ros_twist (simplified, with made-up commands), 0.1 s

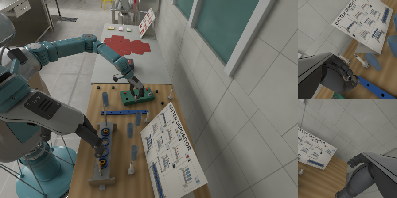R 553 -250 543, 0 0 -100, 100 0 0, 96, tips 15 -12 123, 21 106 124, 4 106 125. L 584 336 162, 1 1 -100, -99 15 -1, 14, tips 15 -31 124, 24 -60 126, 6 -60 126. Base. Camera 707 -406 856, -4 73 -69, 98 16 11

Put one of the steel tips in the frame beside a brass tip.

right_twist: {linear: {x: 0.000, y: 0.000, z: 0.000}, angular: {x: 0.00, y: 0.00, z: 0.00}}
right_gripper: {position: 0.096}
right_thumb: {thumb_x: 0.000, thumb_y: 0.000, thumb_z: 0.000}
right_index: {index_x: 0.000, index_y: 0.000, index_z: 0.000}
right_middle: {middle_x: 0.000, middle_y: 0.000, middle_z: 0.000}
left_twist: {linear: {x: -0.048, y: -0.226, z: 0.056}, angular: {x: 0.02, y: -0.02, z: 0.18}}
left_gripper: {position: 0.000}
left_thumb: {thumb_x: 0.000, thumb_y: 0.000, thumb_z: 0.000}
left_index: {index_x: 0.000, index_y: 0.000, index_z: 0.000}
left_middle: {middle_x: 0.000, middle_y: 0.000, middle_z: 0.000}
cmd_vel: {linear: {x: 0.000, y: 0.000}, angular: {z: 0.00}}
